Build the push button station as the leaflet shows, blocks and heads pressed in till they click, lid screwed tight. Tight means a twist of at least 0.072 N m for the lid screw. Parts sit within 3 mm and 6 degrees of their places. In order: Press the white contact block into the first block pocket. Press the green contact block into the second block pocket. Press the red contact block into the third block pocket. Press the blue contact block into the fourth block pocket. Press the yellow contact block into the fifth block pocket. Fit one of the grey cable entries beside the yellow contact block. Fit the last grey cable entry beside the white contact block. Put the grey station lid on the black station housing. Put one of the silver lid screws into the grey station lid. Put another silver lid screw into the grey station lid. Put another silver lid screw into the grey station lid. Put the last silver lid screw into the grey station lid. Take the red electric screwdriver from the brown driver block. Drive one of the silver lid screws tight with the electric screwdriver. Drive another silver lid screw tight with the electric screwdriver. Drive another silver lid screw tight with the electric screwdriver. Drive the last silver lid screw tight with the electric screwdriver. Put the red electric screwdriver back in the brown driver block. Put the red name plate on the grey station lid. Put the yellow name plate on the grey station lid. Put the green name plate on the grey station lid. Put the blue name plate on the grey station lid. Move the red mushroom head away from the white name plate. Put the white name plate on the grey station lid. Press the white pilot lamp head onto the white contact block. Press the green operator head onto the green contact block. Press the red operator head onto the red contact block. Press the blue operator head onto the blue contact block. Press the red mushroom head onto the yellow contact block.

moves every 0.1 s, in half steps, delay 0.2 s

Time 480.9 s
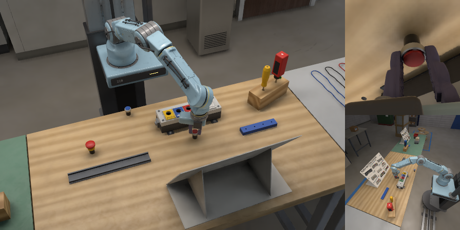C545 R518784509500600500402500519025e470706570

R498418506
R497408518
R493418542
R488442569
R483466588
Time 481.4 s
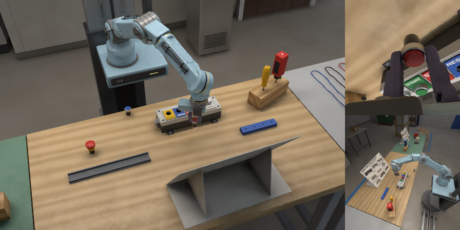C545 R517764513500600500402500519025e467694576

R481488591
R484504576502502501500
R489510557e483468525
R494518531
R497526510500500500500
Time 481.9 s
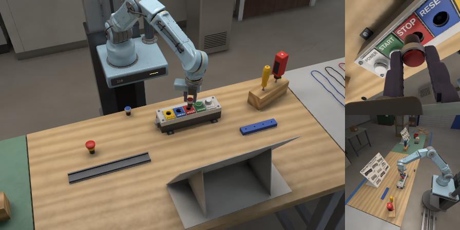C545 R513761533500600500402500520025e462678587

R500520503
R499508502
hold
R500502500
hold
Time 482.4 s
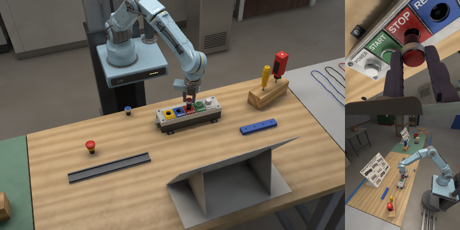C545 R512765536500600500402500520025e461677588

hold
R498506499
R497514500498500499500
R499522502
R500524500
R500528500
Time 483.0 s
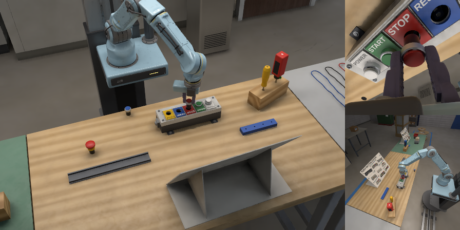C545 R512767536501600499402501520025e461678587

R502530501
R502534501
R502534501
R502528501
R502518501
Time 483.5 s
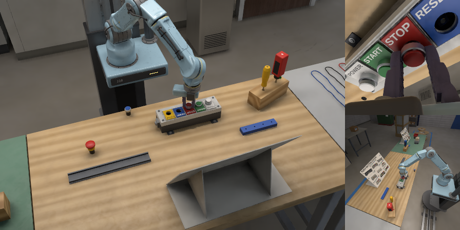C545 R512773536500600499402500520025e463680585

R502506501
R502496501
R502494501
hold
hold
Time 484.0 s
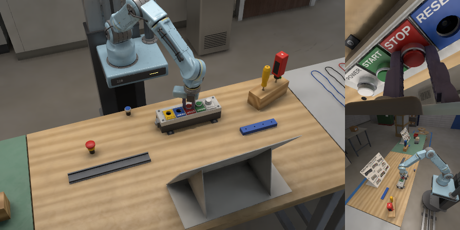C545 R512774536500600499402500520025e462680586

R502494501501500498515
R502494501501500498506
hold
hold
hold
R500498500
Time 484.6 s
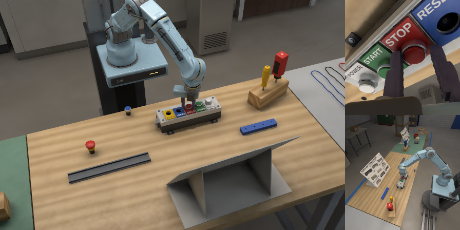C545 R512773536501600500402501520032e462680586

R500486500
R494464501
R480458503
R457470507
R429486511500500500509
R402494516
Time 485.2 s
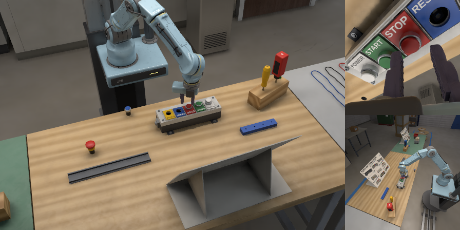C545 R509766536501600500402501520032e458675589

R385498518502498501500
R373500521
R372498523e428464531
R372498523e431468530
R380504519e441474528
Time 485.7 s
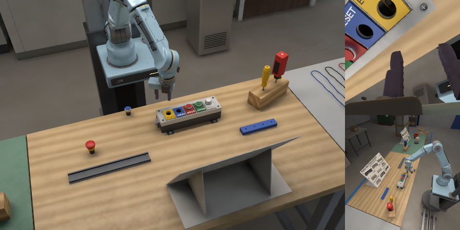C545 R483765540501600500402501519041e444666594

R394508517e453484522
R413526514500498503500e464494508
R439548511
R464558505
R483546502
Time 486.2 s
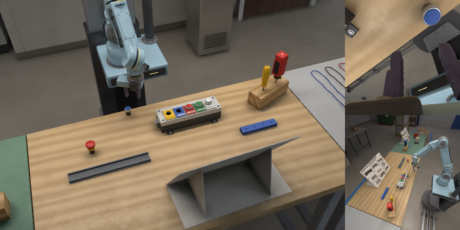C545 R451769546500600500402500518041e428661599

R496528502
R500514500
R500506500
hold
hold
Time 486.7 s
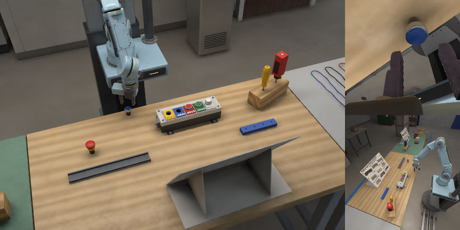C545 R448778546500600500402500518041e428664595

hold
R497512490
R493526482
R491530485
R491524495500500500460
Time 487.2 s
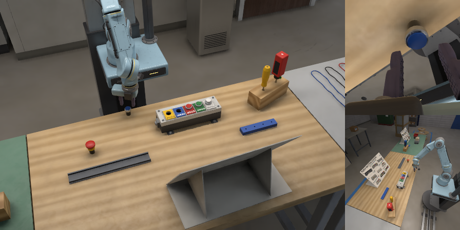C545 R447781544500600500402500518041e428666592

R494514501
R497506500
hold
hold
hold
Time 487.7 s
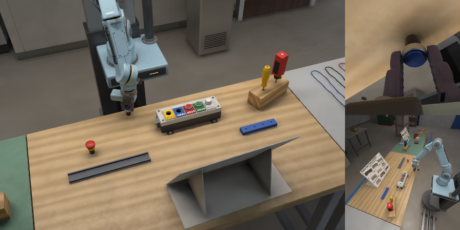C545 R446784544500600500402500518027e428668589

R500496500
R500476500
R506450499
R518420496
R536406492
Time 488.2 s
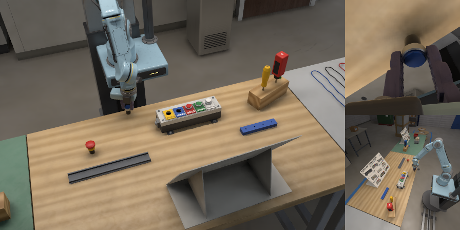C545 R446779544500600500402500518027e428665593

R565412487
R590432481
R609460476500502500500
R618484475
R621496474
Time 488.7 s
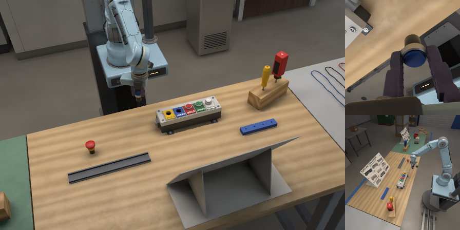C545 R466759540500600500402500519027e435661600

R616500473
R605502478e550536465
R586504483
R567512486
R549524489
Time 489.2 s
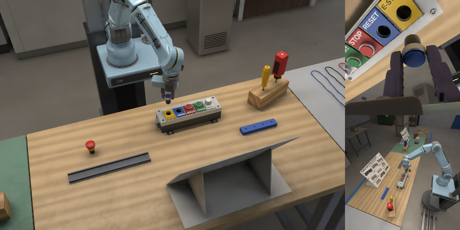C545 R495758534499600500402499519027e450670591

R525530494
R508528499
R501518498
R500508500
hold
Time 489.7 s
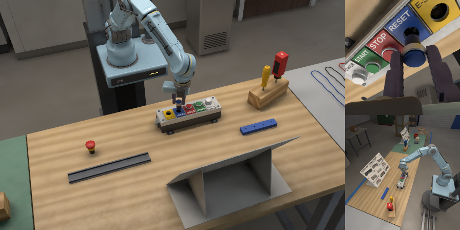C545 R502765532500600500402500519027e455675587

hold
hold
R500508500
R498516499501500498500
R498522499
R498524499
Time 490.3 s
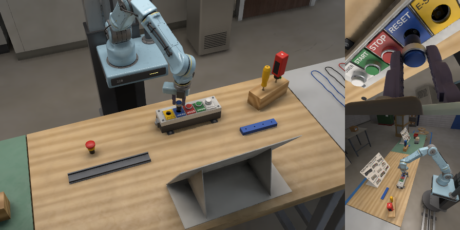C545 R502766532500600500402500519027e455676586

R500526500
R502530501
R502534501
R502534501
R502528501
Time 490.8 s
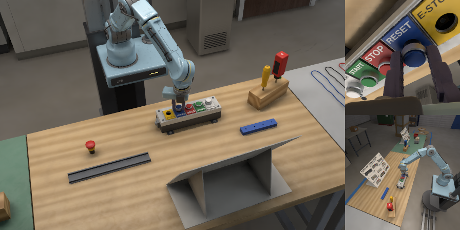C545 R501772532500600500402500519027e456678584

hold
R502508501
R502496501
R502494501
hold
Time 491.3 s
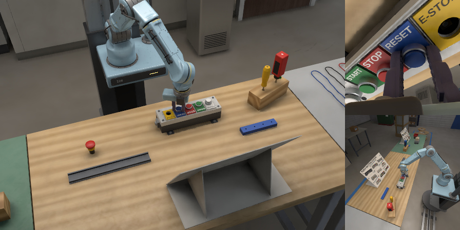C545 R501774532500600500402500519027e456679584

hold
R502494501500500500514
R502494501500500500505
hold
hold
hold
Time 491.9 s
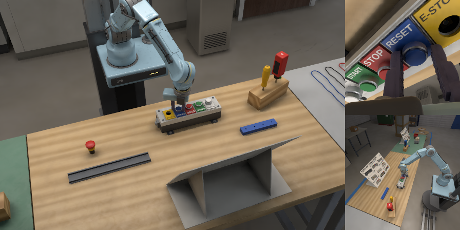C545 R502773532500600500402500519032e456678584

R500498500
R498484499
R497462498
R483454492
R462464481
R436478468500500500519
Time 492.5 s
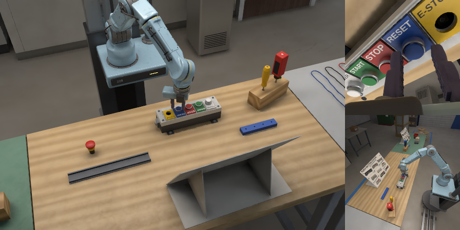C545 R501769532500600500402500519032e455677585

R413490459
R398498452e441498482
R389502448
R383502445
R383500445
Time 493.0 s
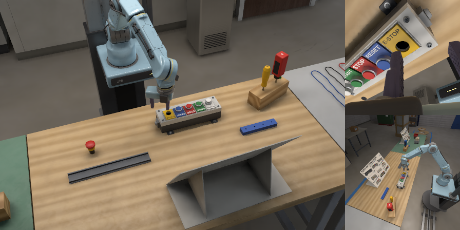C545 R479763521500600500402500519051e441674583

R383500443
R384500444
R384502444
R381500444
R391502449
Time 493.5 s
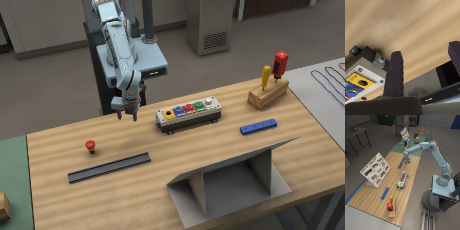C545 R447763506500600500402500519051e426679577

R404502454
R421514462e458536476
R439534471
R462544481
R485540491
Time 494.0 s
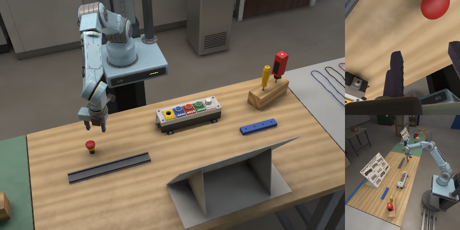C545 R422765494500600500402500519051e416686571

R497526498
R499514502
R500506500
hold
hold
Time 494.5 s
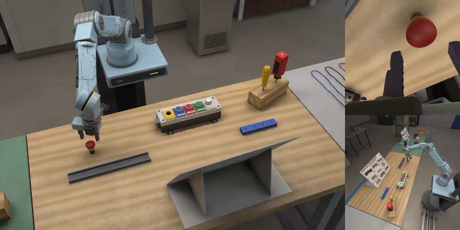C545 R417774492500600500402500519051e413692567

hold
R496516492500498500500
R489532484
R490540487
R491532498500500500460
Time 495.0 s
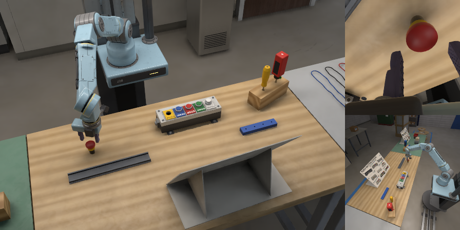C545 R416776491500600500402500518051e413693567

R496520502500500500460
R497508500500500500460
R500500500500500500460
R500500500500500500490
R500500500500500500490
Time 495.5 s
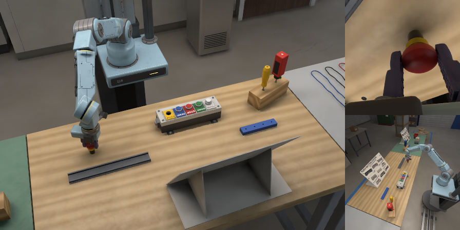C545 R415782490500600500402500518036e412697564

R500494500500500500490
R500474500
R503448502
R517418508
R535398517
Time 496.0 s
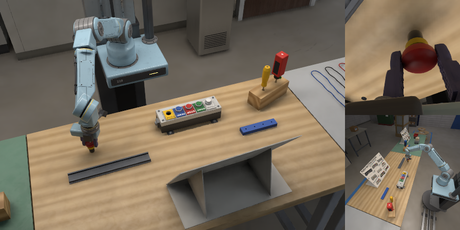C545 R415776490500600500402500518036e412694566

R561404529
R584428542
R601456550500502500500e540450540
R609478556
R609494556
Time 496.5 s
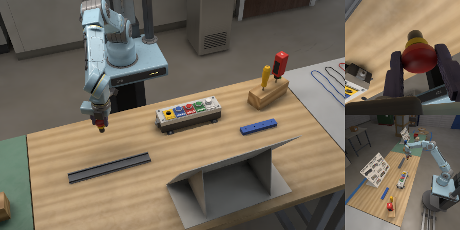C545 R434755499500600500402500519036e421680576

R615498558
R613498556
R615500558
R611500555
R608500553
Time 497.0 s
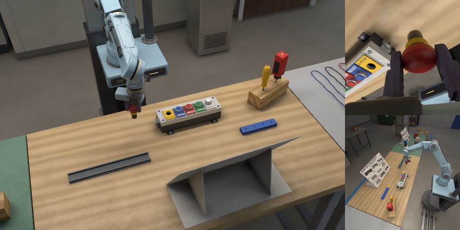C545 R465754515500600500402500519036e435672585

R598500550
R582504541
R564518532e527506501
R546534523e519512492
R523538513
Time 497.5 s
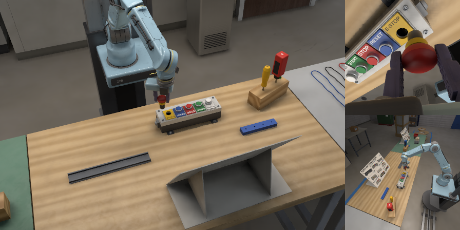C545 R489755527500600500402500519036e447671588

R509532505
R502518501
R500508500
hold
hold
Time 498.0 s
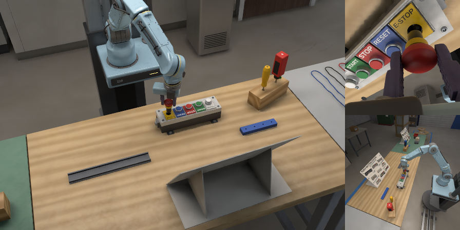C545 R492762528500600500402500519036e449674586

hold
R498508499
R497516498
R498522499
R499524502
R499526502
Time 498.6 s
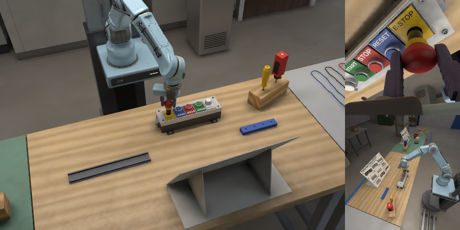C545 R492765528500600500402500519036e449675585

R500530500
R500534500
R500534500
R500528500
hold
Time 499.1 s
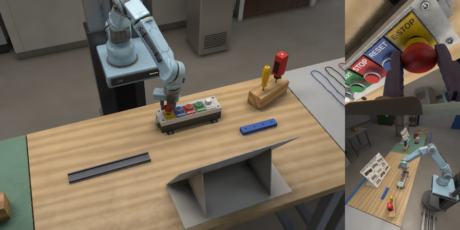C545 R492770528500600500402500519036e450676584

R499508502
R499496502
R499494502
hold
hold
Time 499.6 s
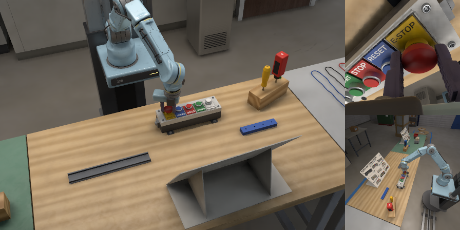C545 R492771528500600500402500519036e450677583

R500494500502500501515
R500494500502500501506
hold
R499500502
R500500500
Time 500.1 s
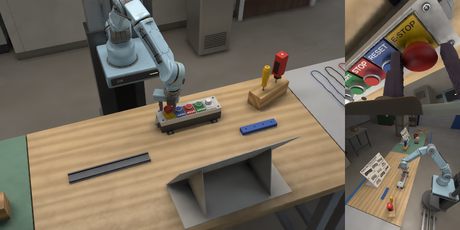C545 R492771528500600500402500519042e450677583

R502498501
R502484501
R500464500
R500442500
R500422500
R497416508500500500518
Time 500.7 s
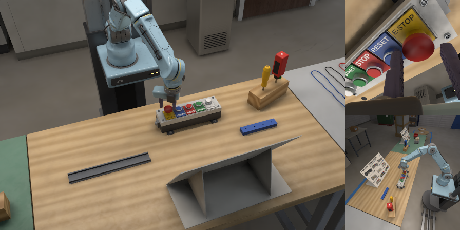C545 R492763528500600500402500519042e449674586

R490426520
R480446535
R470470552
R467488560
R469496557
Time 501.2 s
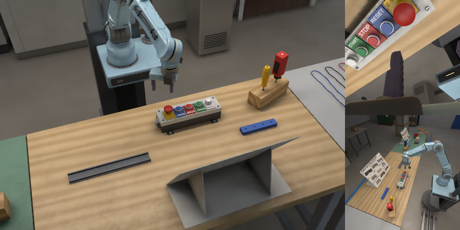C545 R488746536500600500402500519060e444664597

R477502543
R486510525
R494512511
R498508503
R499504502
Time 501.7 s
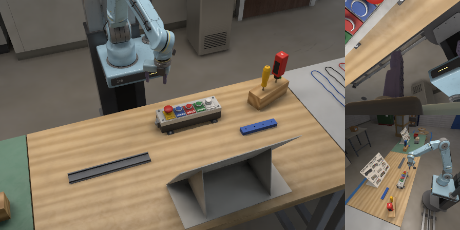C545 R483747545500600500402500519060e441659605

hold
hold
hold
hold
hold
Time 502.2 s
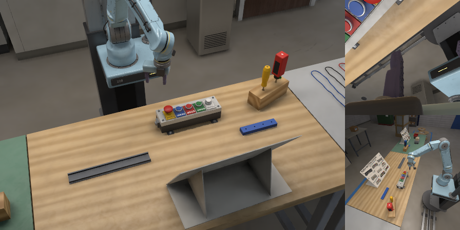C545 R483748546500600500402500519060e441659605

hold
hold
hold
hold
hold
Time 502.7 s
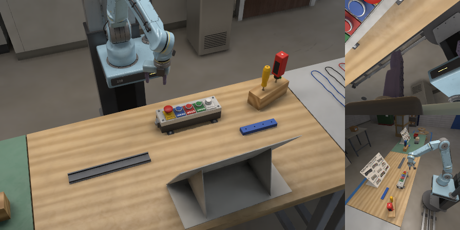C545 R483748546500600500402500519060e441659605

done
